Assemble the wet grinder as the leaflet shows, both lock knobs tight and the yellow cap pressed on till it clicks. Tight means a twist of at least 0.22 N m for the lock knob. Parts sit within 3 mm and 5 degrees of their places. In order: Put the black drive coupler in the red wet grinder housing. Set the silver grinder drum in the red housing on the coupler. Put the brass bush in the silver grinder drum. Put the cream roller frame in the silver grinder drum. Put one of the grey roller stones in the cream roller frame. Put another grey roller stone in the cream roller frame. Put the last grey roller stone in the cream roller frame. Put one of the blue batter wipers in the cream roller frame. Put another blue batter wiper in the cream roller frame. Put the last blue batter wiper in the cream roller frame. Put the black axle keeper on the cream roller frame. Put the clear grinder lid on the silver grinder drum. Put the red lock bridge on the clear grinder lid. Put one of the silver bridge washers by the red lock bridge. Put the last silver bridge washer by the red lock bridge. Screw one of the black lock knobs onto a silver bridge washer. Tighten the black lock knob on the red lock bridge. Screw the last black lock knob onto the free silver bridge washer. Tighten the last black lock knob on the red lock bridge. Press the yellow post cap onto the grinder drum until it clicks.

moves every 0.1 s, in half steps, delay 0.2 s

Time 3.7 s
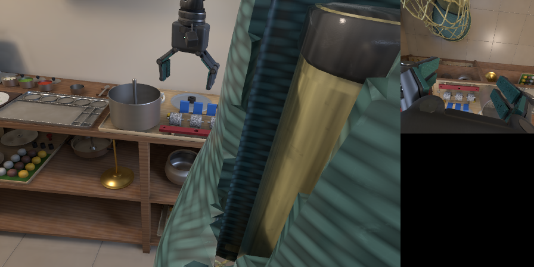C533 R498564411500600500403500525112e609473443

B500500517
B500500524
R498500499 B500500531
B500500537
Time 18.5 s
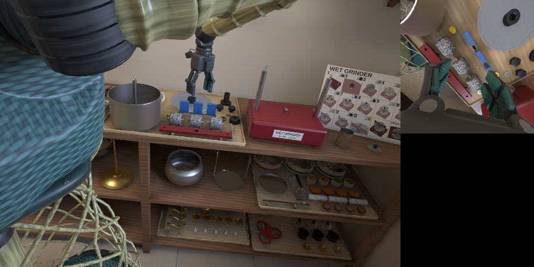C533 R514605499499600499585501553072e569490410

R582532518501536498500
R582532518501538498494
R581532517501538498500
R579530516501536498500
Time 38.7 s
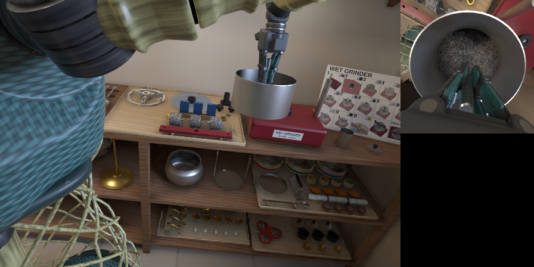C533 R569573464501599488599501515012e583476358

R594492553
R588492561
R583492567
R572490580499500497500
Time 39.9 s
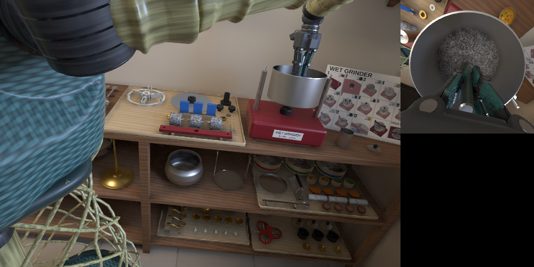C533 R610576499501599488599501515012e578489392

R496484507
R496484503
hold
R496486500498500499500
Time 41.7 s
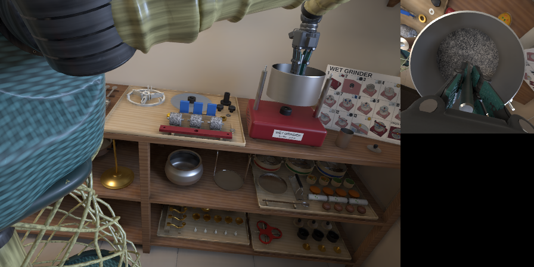C533 R609575501502600490599499515012e577489394

R495506488508500502500
R494512495504500502500
R495514497502500501500
R494516499
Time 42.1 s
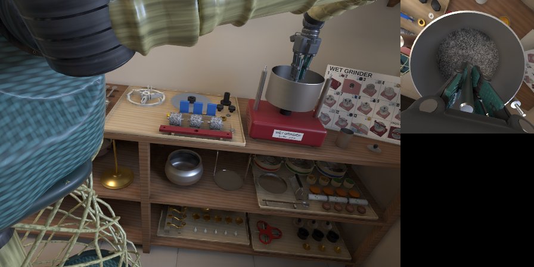C533 R609580499501600499599500515012e581491387

R497514496
R497510496
R496504498
R496500500
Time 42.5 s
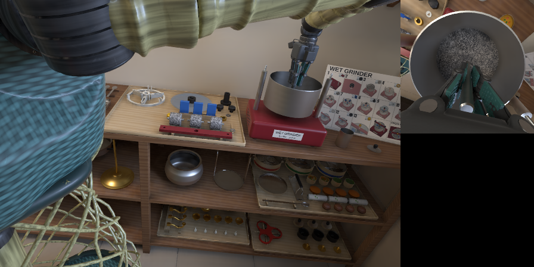C533 R609586498500600499599500515012e581494387

R493496501
R494492499
hold
hold
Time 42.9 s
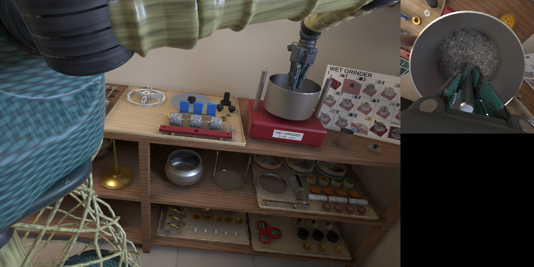C533 R609588499500600499599500515012e582495387

hold
R496504498500500500518
hold
hold
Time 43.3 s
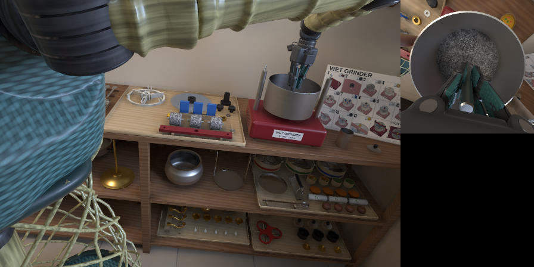C533 R609588499500600500599500515012e582495387

R500502500
R500492500
R497476501
R496450500500498500500
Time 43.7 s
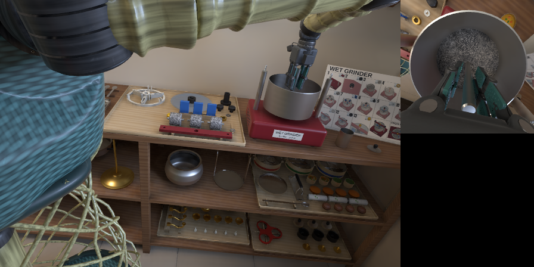C533 R609589499500600500599500515030e582496387

R496426498
R497408501500500500500
R493402501500504500500
R478402505502508501505
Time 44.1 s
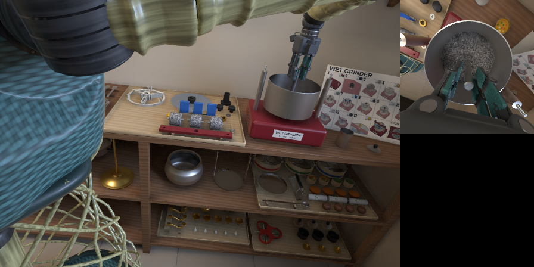C533 R608576498500600500599500515030e581491385

R455406509506514501500
R434424512508522502500
R417448515511528501500
R408474515511532501500
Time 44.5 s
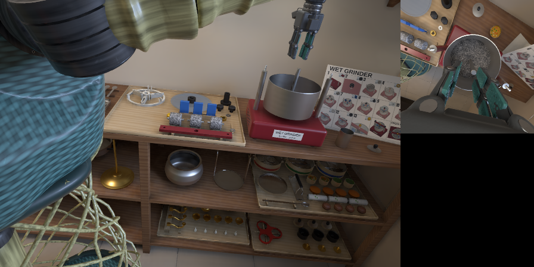C533 R601556500500600504600500507035e580481382

R407492517512534499500
R410508516513534500500
R417518515513534500500
R424530514512534497505
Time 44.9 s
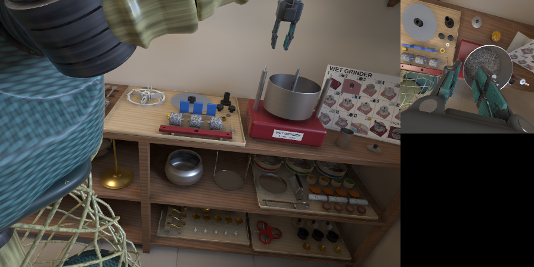C533 R582551504503599512598499483035e578473379

R433542514513534495500
R443556512513534495500
R454568508511534496500
R461578508512534495500e490506535
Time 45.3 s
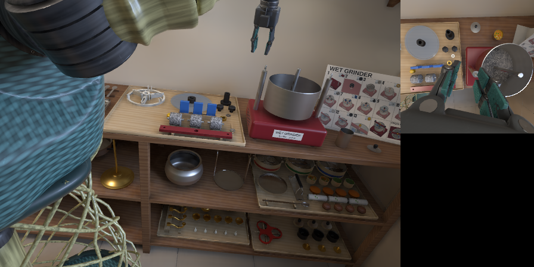C533 R566559507510597520591499458040e575468381

R467586508512534493500
R470592507511534492500
R472592507511534492500
R471592506509534491504
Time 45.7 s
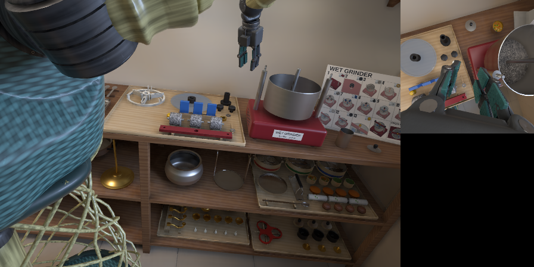C533 R559577509520595524577500436040e572469389

R471592506509534491500
R472594507507534490500
R473594505508534488500
R473590505506532487500
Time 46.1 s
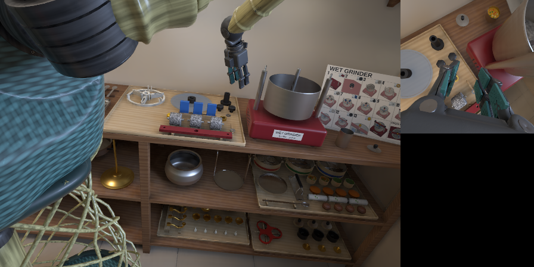C533 R553597510533591524558500418044e568473403

R475582506505530489500
R478572505504526491500
R483562503504520493500
R488548501503514495500
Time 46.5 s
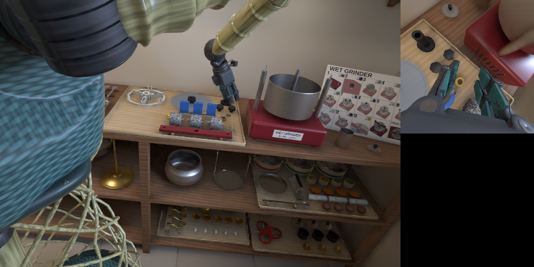C533 R547617511545587518537500407044e561485419

R493534501
R497522501501502498500
R498516499
R498512499
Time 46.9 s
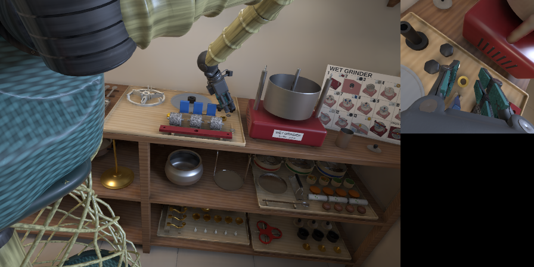C533 R545626512549586515529501404044e558493427

R499508502
hold
hold
hold
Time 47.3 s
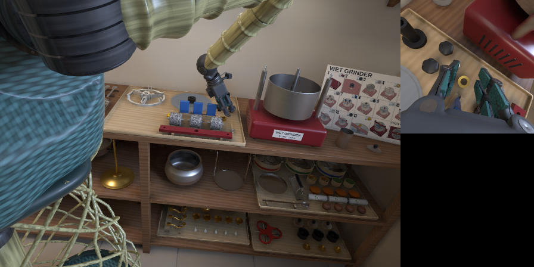C533 R545629512550586515529501404044e558495428

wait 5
R502502501
R502504501
hold
R500500500
hold
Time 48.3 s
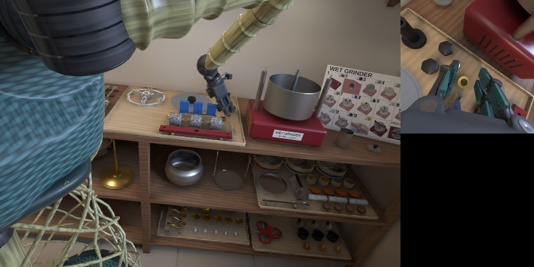C533 R545629512549586515529501404044e558496428

hold
R500508500498502499500
R500520500
R500528500
R500530500
R500524500
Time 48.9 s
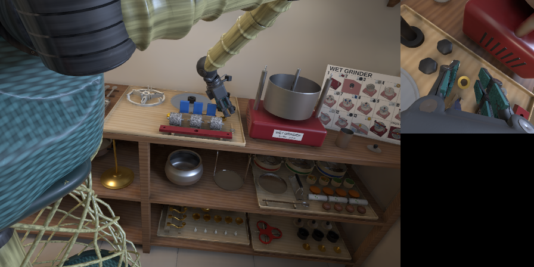C533 R545632512550585514528500404044e557497429

R500516500
R500510500
R498508499
hold
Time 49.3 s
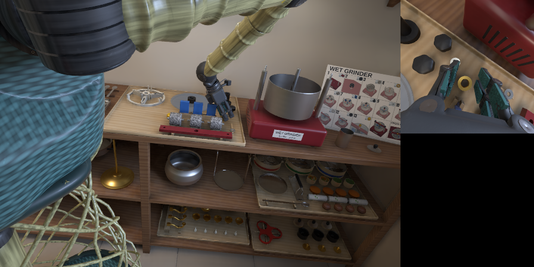C533 R546637512550586514528500404044e557501431

hold
R500500500500500500460
R500500500500500500460
R500500500500500500460
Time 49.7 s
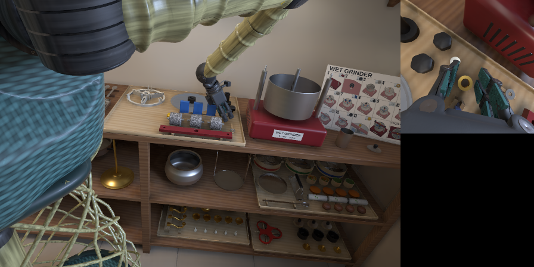C533 R545638512550585514528500404044e557502431

R500498500500500500469
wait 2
R500498500
R500484500
R501468498
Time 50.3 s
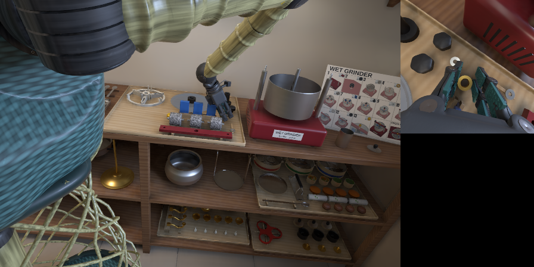C533 R546638512550586514528500404030e557502431

R504442491500498500500
R510424480500494500500
R517414466498490499500
R524416451498488499500
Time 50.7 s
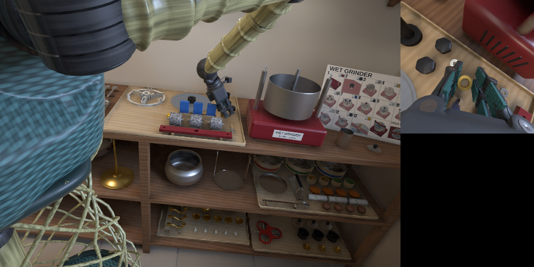C533 R546631511550585515528500404030e558497428

R530418443498484499500
R533422441497484501500
R536424440497482501500
R536424440498482499500
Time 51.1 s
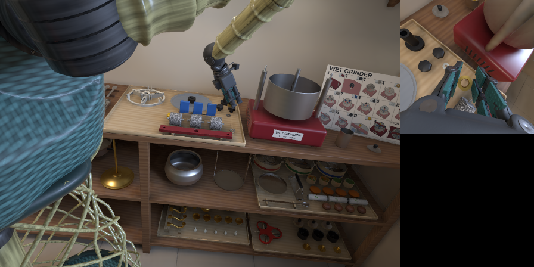C533 R551613502549585519538499407030e564481414

R542422447498482499500
R549422455498480499500
R559424466498480499500
R567428477498480499500
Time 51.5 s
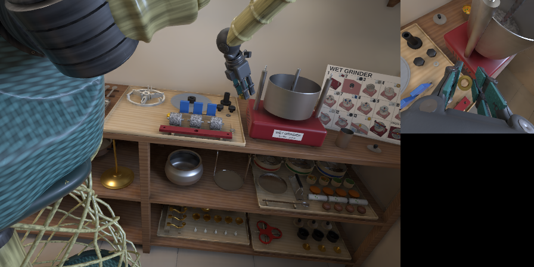C533 R559596489546585525550498413030e570467393

R574430494498478499500
R577434506498478499500
R581442517498480499500
R583446527498482499500
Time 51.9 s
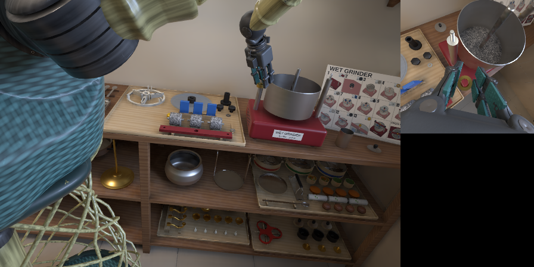C533 R573580484542585531563497423030e573458373

R580452532499482497500
R573458533501484498500
R562468528501488498500
R549474524501490498500
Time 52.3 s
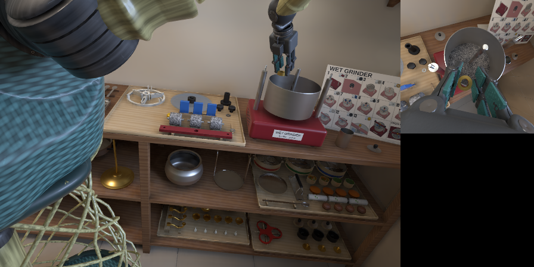C533 R591568489537586536574496433030e573456366

R533480518501492498500
R522484513501494498500
R514490507
R509492504500498500500
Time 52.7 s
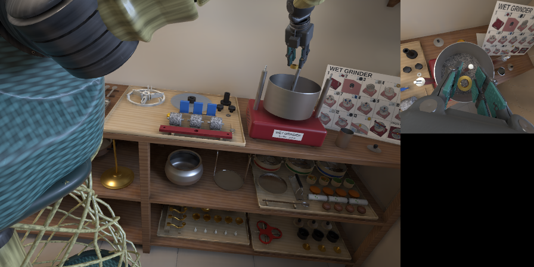C533 R602562494535585539579496439030e574458365

R507494504
R505496504500498500500
hold
hold
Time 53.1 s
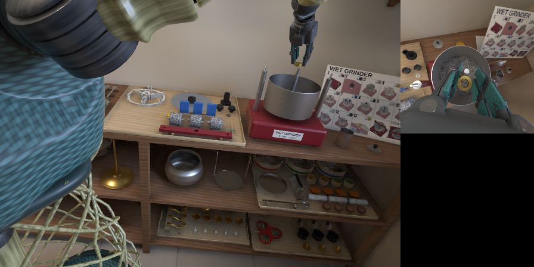C533 R605561495534585540580496441030e575459365

hold
hold
hold
R507500512
R515502523
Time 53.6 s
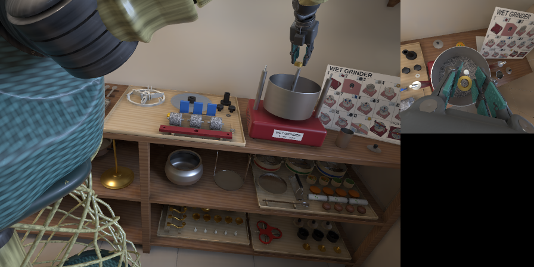C533 R606561495534585540581495441030e575459365

R520510528498502499500
R517516524
R509520513500500500500
R504522502
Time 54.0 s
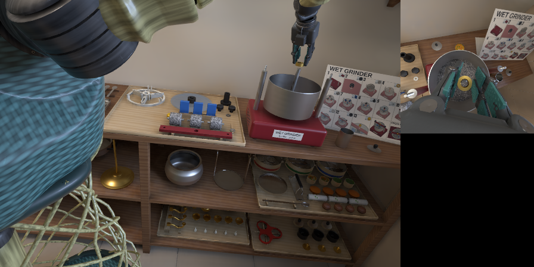C533 R609562500534586539580495441030e575461369

R498522499
R497524501
R497534501
R497544501
